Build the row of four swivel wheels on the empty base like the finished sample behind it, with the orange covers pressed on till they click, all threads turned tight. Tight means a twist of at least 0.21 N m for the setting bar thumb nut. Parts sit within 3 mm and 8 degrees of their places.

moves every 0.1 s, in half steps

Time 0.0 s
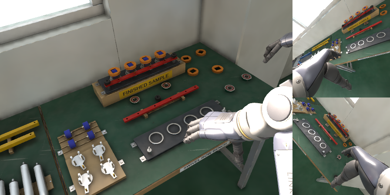C542 R606618414500600500426500567096t515488623i521606624m504606625r487607622l472604602e690611407 L532617337500600500574500433096t515512623i521394624m504394625r487393622l472396602e542607253

R501498498 L501498498
hold
Li501500500r500511501l500502501
R503500499 L503500499i502500500m501500500r500542494l502524507
Li502500500m502500500r502563467l506554496
Lr503550448l507560468
Ll505537455
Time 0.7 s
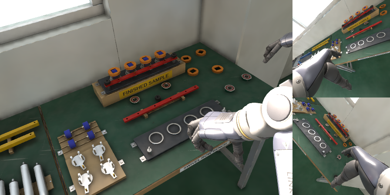C542 R606618414500600500426500567096t515488623i521606624m504606625r487607622l472604602e690611407 L532617337500600500574500433096t515512623i523394624m506394625r489458590l477451597e542607253

Ll501510466
Ll500500486
Lr500499495l500499494
hold
Ri501500500r500489501l500498501
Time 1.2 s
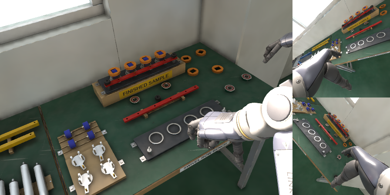C542 R606618414500600500426500567096t515488623i521606624m504606625r487607622l472604602e690611407 L532617337500600500574500433096t515512623i523394624m506394625r490460567l479461560e542607253

Ri502500500m501500500r500458494l502476507
Ri502500500m502500500r502437467l506446496
Rm502500500r503451448l507440468
Rl505463455
Rl501490466
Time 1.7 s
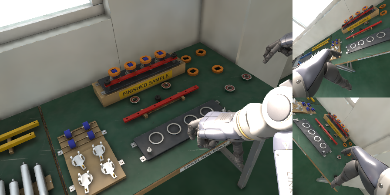C542 R606618414500600500426500567096t515488623i523606624m506606625r490540574l479538576e690611407 L532617337500600500574500433096t515512623i523394624m506394625r490460566l479461560e542607253

Rl500500486
Rr500500495l500501494
B502501499
B508505496
B516510491
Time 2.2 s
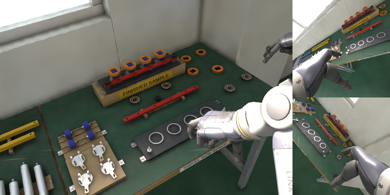C542 R606618415500600500426500568096t515488623i523606624m506606625r490540566l479539560e689611407 L532616338500600500574500432096t515512623i523394624m506394625r490460566l479461560e540607254

B525515486
B533519483
B539523480
B544525476
B549528473
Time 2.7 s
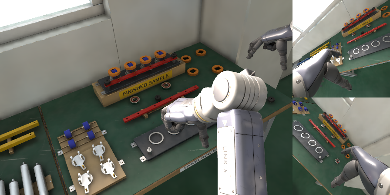C542 R593618423500600500431500573096t515488623i523606624m506606625r490540566l479539560e676611410 L513617352500600500569500427096t515512623i523394624m506394625r490460566l479461560e517607267

B553530472
B555531471
B555531470
B555531470
B554531471
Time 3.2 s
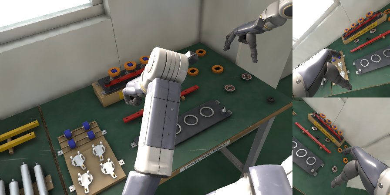C542 R575618438500600500440500580096t515488623i523606624m506606625r490540566l479539560e656611416 L488617376500600500560500420096t515512623i523394624m506394625r490460566l479461560e482607292

B551530472
B547527474
B542524477
B536521481
B529517484
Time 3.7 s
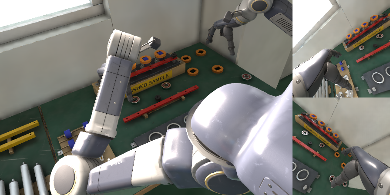C542 R561618453500600500448500585096t515488623i523606624m506606625r490540566l479539560e640611422 L469617399500600500552500415096t515512623i523394624m506394625r490460566l479461560e455607315

B522513488
L506496496 B514509492
B506504497
hold
hold
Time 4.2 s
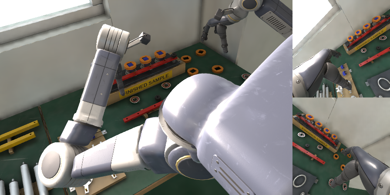C542 R558618456500600500450500587096t515488623i523606624m506606625r490540566l479539560e636611424 L464617405500600500550500414096t515512623i523394624m506394625r490460566l479461560e448607322

hold
hold
hold
hold
hold
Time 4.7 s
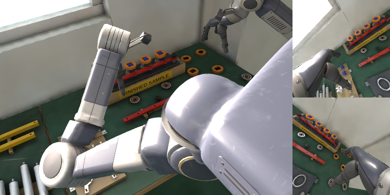C542 R558618457500600500450500586096t515488623i523606624m506606625r490540566l479539560e636611424 L464617405500600500550500414096t515512623i523394624m506394625r490460566l479461560e449607322

hold
hold
hold
R501508498e497508501 L501508498e499508502
R501524498e497524501 L501524498e499524502
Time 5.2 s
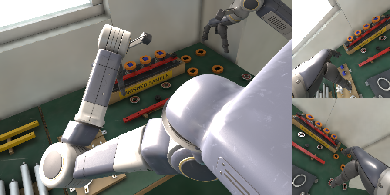C542 R558619456500600500450500587096t515488623i523606624m506606625r490540566l479539560e636611424 L465617405500600500550500414096t515512623i523394624m506394625r490460566l479461560e448607322

R501538498e497538501 L501538498e501540503
R501548498e499546497 L501548498e502548501
R501552498e500550496 L501552498e503550497
R501546498e499544497 L501546498e501544498
R501538498e499540502 L501540498e499540502
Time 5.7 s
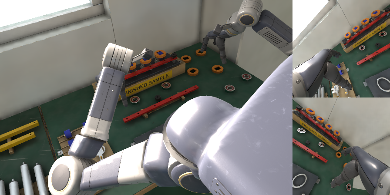C542 R558632456500600500450500586096t515488623i523606624m506606625r490540566l479539560e636624423 L465630405500600500550500413096t515512623i523394624m506394625r490460566l479461560e449620321

R501532498e498536506 L501534498e499538504
R501522498e497528507 L501522498e497528507
hold
hold
hold
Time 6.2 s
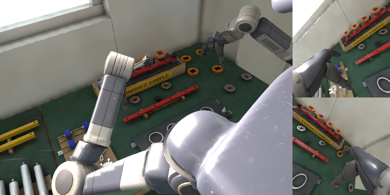C542 R558636456500600500450500586096t515488623i523606624m506606625r490540566l479539560e636629425 L464635405500600500550500414096t515512623i523394624m506394625r490460566l479461560e448625322

hold
hold
R521512508500494500500t500506501i500490501m500493500 L485506477500504500500
R544524519500488500500t500512501i500485501m500488500 L467512453500508500500
R571538532500482500500t500512501i500487500m500488500 L448518424500514500500
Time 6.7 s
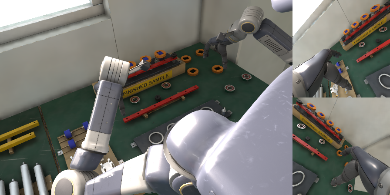C542 R563639459500600500446500584088t515494624i523595626m506599625r490540566l479539560e640632421 L461637401500600500548500412096t515512623i523394624m506394625r490460566l479461560e449628316

R592550539500476500500t500513500i501489500m500488500 L432524403500518500500e525542383
R601556545500472500500t500512500i501495500m500488500 L423528393500518500500e538540378
R604558548500472500500t500506500i500495500m500495500 L423530393500520500500e548536392
R604560553502472501500t500505500i500497500m500495500 L423530398500520500500e551532412
R602560552502472501500t501515499i499492500m500493499r500500499l500500499 L428528404500518500500e547524432
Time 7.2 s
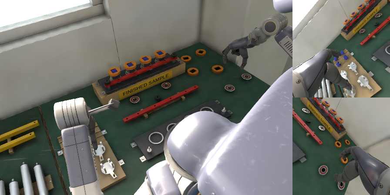C542 R589655472500600499427500568061t515509624i524584625m506586625r490540566l479539560e652641403 L441644373500600500531500405096t515512623i523394624m506394625r490460566l479461560e460639286

R599556549501472498500t500502500i500499500m500497500r500501500 L443526425500514500500e537516454
R592552544501474498500 L464524450499510502500e525510473
R573546532503480499500 L482514474
R548536520502486501500l501500500
R522522509 L501500498
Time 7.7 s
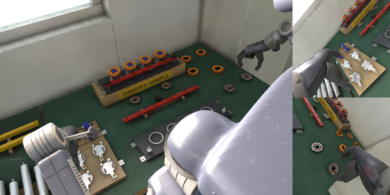C542 R611668483499600500415500552056t515511624i524583625m506582625r490541566l479539559e655640401 L432649361500600500524500403096t515512623i523394624m506394625r490460566l479461560e467641279

R506508502
R499500497501500498500r500499500
R499498497
hold
hold
hold
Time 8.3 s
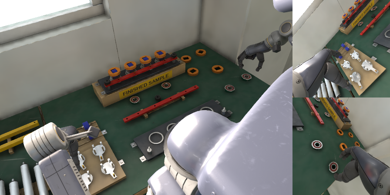C542 R611669483500600500414500551057t515511624i524583625m506582625r490540566l479539559e654640401 L432649361500600500524500403096t515512623i523394624m506394625r490460566l479461560e466641279

hold
R501498496 L501498496
hold
hold
hold
R500518500
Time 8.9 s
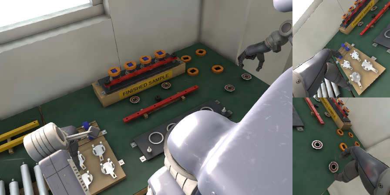C542 R611670483500600500414500552057t515511624i524583625m506582625r490540566l479539559e654640401 L432649361500600500524500403096t515512623i523394624m506394625r490460566l479461560e467641279

R499538502
R499550502
R500552500e493516491
R501540498e497510492
R501526498
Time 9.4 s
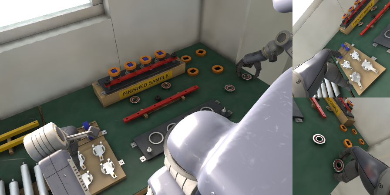C542 R611682483500600500414500552057t515511624i524583625m506582625r490540566l479539559e652644399 L432649361500600500524500403096t515512623i523394624m506394625r490460566l479461560e466641279

R501512498
hold
hold
Rt500504500i500496500m500496500
Rt500512500i500488500m500489500
R499498497t500505500i500498500m500498500r500500499
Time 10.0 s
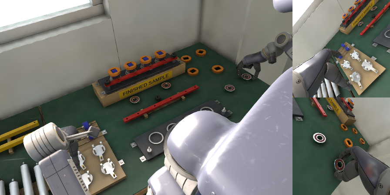C542 R611683483500600500414500551043t515518625i524576625m506576625r490540566l479539559e652644399 L432649361500600500524500403096t515512623i523394624m506394625r490460566l479461560e466641279

Ri500498500m500498500r500501500
Rt500501500i500498500m500498500
Rt501510498i499492499m500493498r500500498l500500499
R500496500t501518496i499490498m500490497r500500497l500500497
R501488498t501521495i499489498m500490497
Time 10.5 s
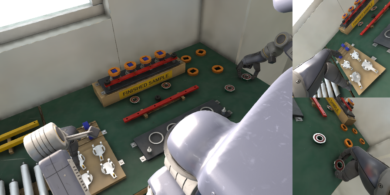C542 R611683483500600500414500551039t515520624i524574625m506574625r490540564l479539557e652644399 L432649361500600500524500403096t515512623i523394624m506394625r490460566l479461560e466641279

R498466495500502500500r500500497l501500497
R488446487502504501500t502520496i499488498m500489498r500500497
R456444458502506501500l501501498
R425456428500506500500r500500497l500500498e498520471
R406474410498506499500e489530466
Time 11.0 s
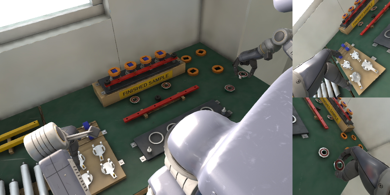C542 R599671472500600500417500555039t515519624i524574625m506573625r491540560l479540554e653646396 L432649361500600500524500403096t515512623i523394624m506394625r490460566l479461560e466641279

R398490403500508500500t501521495m500491497r499500497l500500498e479538464
R396496402500508500500
R398496403500508500500
R398496403499508502500i499490498r500501499l500501499
R397494405499508502500e456528492
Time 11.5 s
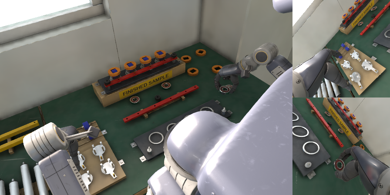C542 R571670446500600501421500562039t515519624i524574625m506573625r490540557l479540552e644657387 L432649361500600500524500403096t515512623i523394624m506394625r490460566l479461560e466641279

R399496406498508499500e455520504
R406498410498506499500t502521495r500501499l500501499e453520510
R428502430499504502500e459518506
R453508454499504502500e470514499
R477512476r500502499e485508494
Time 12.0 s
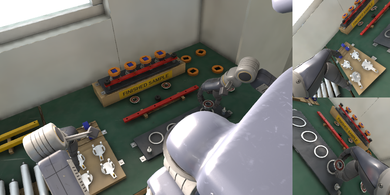C542 R551671427500600500424500566039t515519624i524574625m506573625r490542556l478541551e633662388 L432649361500600500524500403096t515512623i523394624m506394625r490460566l479461560e466641279

R495512492
R503508499
R504504501
R504502501
hold
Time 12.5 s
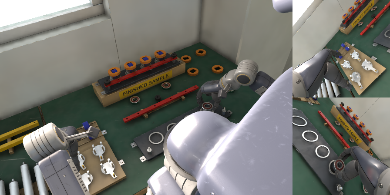C542 R550673427500600500424500566039t515519624i524574625m506573625r490543556l478541551e632662386 L432649361500600500524500403096t515512623i523394624m506394625r490460566l479461560e466641279

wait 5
R504500500
hold
hold
hold
R501504498
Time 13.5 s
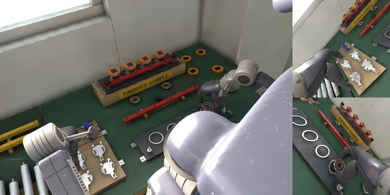C542 R551673427500600500424500565039t515519624i524574625m506573625r490543556l478541551e633662385 L432649361500600500524500403096t515512623i523394624m506394625r490460566l479461560e466641279

R503510499503500499500
R503518499
R503520499
R503518499
R503512499
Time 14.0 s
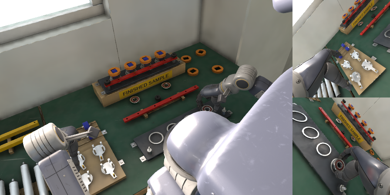C542 R551678427500600501424500565039t515519624i524574625m506573625r490543556l478541551e633663382 L432649361500600500524500403096t515512623i523394624m506394625r490460566l479461560e466641279

R503508499
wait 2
Rt502516497i499492499m499492498
Rt501505499i500497499m500497499
Rt500499500i500501500m500501500
Rt500498500i500502500m500502500
R503484499t500497500i500503500m500503500
R503472499t500504500i499498500m500498500r500497510l501498509
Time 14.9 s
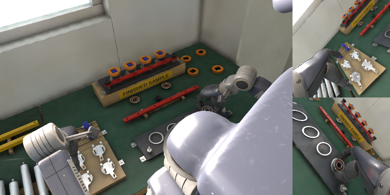C542 R551678427500600501424500566044t515517624i524576625m506575625r490543556l478541551e633663382 L432649361500600500524500403096t515512623i523394624m506394625r490460566l479461560e466641279

R501478498t501513498i499493499m500493498r500497508l501498507
R501492498t501521496i499489498m500489497r500499503l500499503
Rt500503500i500496500m500496500r500500503l500500503
Rt499494502i500502501m500503502
Rt500501501i500499501m500499501r500500502l500500501
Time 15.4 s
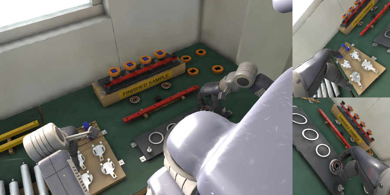C542 R551675427500600501424500565027t515527623i524569625m506569625r490540565l479539559e632663384 L432649361500600500524500403096t515512623i523394624m506394625r490460566l479461560e466641279

Rt500499501i500499501m500499501r500500501l500500501
R503506499t500505499i500497499m500496499l500500499
R503514499t499497501i500499500m500501500l500500501
R503516499m500501500
R503518499498500499500i500501501
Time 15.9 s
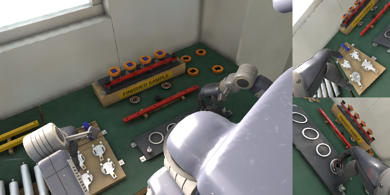C542 R551677427500600501424499566024t515528624i523567625m506567625r490540566l478539560e633663382 L432649361500600500524500403096t515512623i523394624m506394625r490460566l479461560e466641279

R503522499t500496501
R503526499
R503532499i501502500
R502538501t501495501
R500540500t501494501
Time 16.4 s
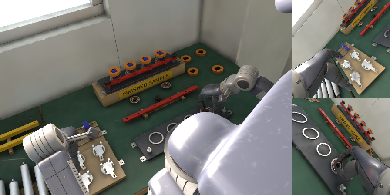C542 R551677427499600501425498566024t514529623i523568625m506568625r490540566l478539560e633664380 L432649360500600500524500403096t515512623i523394624m506394625r490460566l479461560e466641279

Rt501493502
Rt502492503
Rt502491503
hold
Rt502489503i501500501m500500501
R499536502t503485503i501504501m500504501
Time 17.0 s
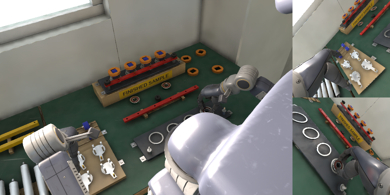C542 R551677427499600501425499566023t514529623i524568625m506568625r490540566l478539560e633664380 L432649360500600500524500403096t515512623i523394624m506394625r490460566l479461560e466641279

R499518502t503483502i501505501m500505501
R501496503t503482502m500506501
R506470507t500496500i501506501
R516450515i500507500m500506500
R544454542t498497499i499511499m500511499
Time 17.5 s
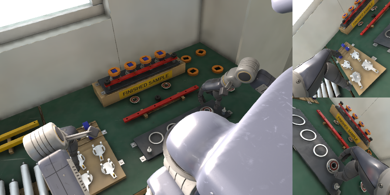C542 R553670430501600500424500565044t516516625i524576626m506576626r490540566l478539560e632663386 L432649361500600500524500403096t515512623i523394624m506394625r490460566l479461560e466641279

R575470574t499495499m500509499
R593486593i500505500m500505500
R596494597
R592498595e544470515
R586498589e538468519
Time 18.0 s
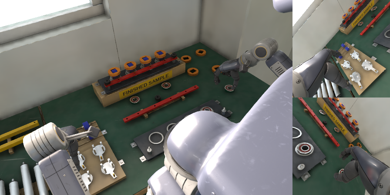C542 R577667455500600500424500565057t515511624i524583625m506583625r490540566l478539560e643656391 L432649361500600500524500403096t515512623i523394624m506394625r490460566l479461560e466641279

R568502569502502501500e525478514
R545510545
R522510521
R507506505500500500500
hold
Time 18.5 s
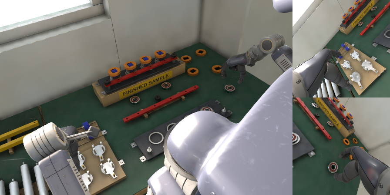C542 R585669464500600500425500566057t515511624i524583625m506583625r490540566l478539560e646652393 L432649361500600500524500403096t515512623i523394624m506394625r490460566l479461560e466641279

hold
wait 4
R499500497
hold
hold
hold
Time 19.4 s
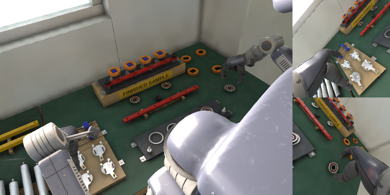C542 R585669464500600500425500566057t515511624i524583625m506583625r490540566l478539560e646653392 L432649361500600500524500403096t515512623i523394624m506394625r490460566l479461560e466641279

Re514488503
Re536468507
Re551452513
Re553444514
Re550440515
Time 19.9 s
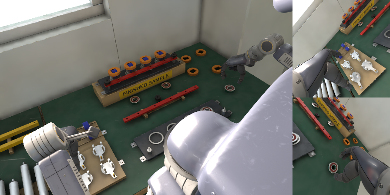C542 R585669464500600500425500566057t515511624i524583625m506583625r490540566l478539560e656643395 L432649361500600500524500403096t515512623i523394624m506394625r490460566l479461560e466641279

Re547434518
Re542430518
Re536426518
Re531424520
Re523428519
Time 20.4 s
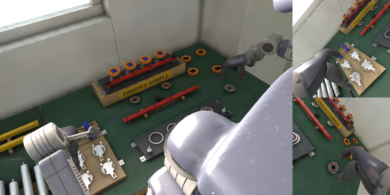C542 R585669464500600500425500566057t515511624i524583625m506583625r490540566l478539560e667624400 L432649361500600500524500403096t515512623i523394624m506394625r490460566l479461560e466641279

Re512454513
R501498498
hold
hold
R501502498
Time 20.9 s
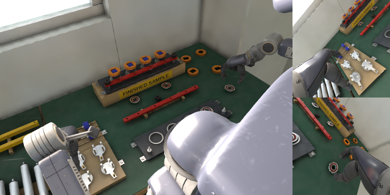C542 R585669464500600500425500566057t515511624i524583625m506583625r490540566l478539560e668618401 L432649361500600500524500403096t515512623i523394624m506394625r490460566l479461560e466641279

R502520501
R502538501
R500548500
R501550498
R503542499
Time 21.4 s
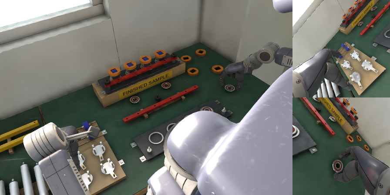C542 R585681464500600500425500566057t515511624i524583625m506583625r490540566l478539560e667624400 L432649361500600500524500403096t515512623i523394624m506394625r490460566l479461560e466641279

R501526498
R501512498
hold
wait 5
R501496498
hold
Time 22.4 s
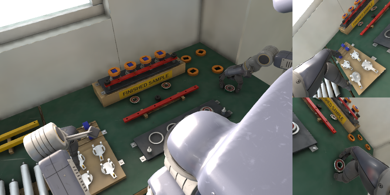C542 R585683464500600500425500566057t515511624i524583625m506583625r490540566l478539560e666626399 L432649361500600500524500403096t515512623i523394624m506394625r490460566l479461560e466641279

hold
hold
Rt500510500i500492500m500491500
R501500498500498500500t500512500i500488500m500488500e500492504
Rt500504500i500499500m500499500
R500500500500500500500t501509499i499497500m500497499r500500498l501500498
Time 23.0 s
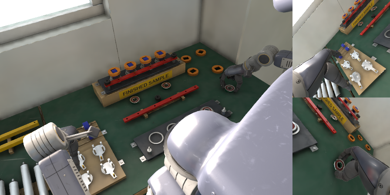C542 R585683464500600500424500565042t515518624i524576626m506575626r490540566l478539560e666624400 L432649361500600500524500403096t515512623i523394624m506394625r490460566l479461560e466641279

Rt501518497i499493499m500494498r500500497
R501498498t501521495i499489498m500490497l501500497
R503496499r500500497
R501490498t502521495i499488498m500488497r500500497l500500497
R500470496
